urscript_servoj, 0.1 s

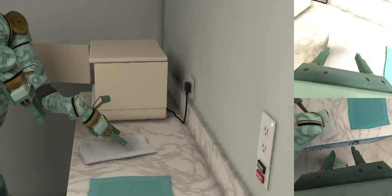R joints 115 27 -116 118 -123 57 -137, 466 -30 1073, 35 31 -88, 66 -75 0, 50. L joints 32 1 -26 82 3 -110 -75, 587 230 921, 48 57 -67, 76 -65 -1, 80. Torso joints 399. Camera 1314 -839 1549, -47 82 -34, 87 50 1
servoj([2.0045, 0.4676, -2.0302, 2.0621, -2.1426, 0.9985, -2.3937]) # right
rq_move(138) # right
servoj([0.5613, 0.0212, -0.4601, 1.4230, 0.0485, -1.9277, -1.3115]) # left
rq_move(70) # left
set_torso([0.399])

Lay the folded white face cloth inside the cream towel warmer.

servoj([2.0050, 0.4681, -2.0303, 2.0630, -2.1432, 0.9987, -2.3932]) # right
servoj([0.5765, 0.0491, -0.4879, 1.3281, 0.0358, -1.8303, -1.2924]) # left
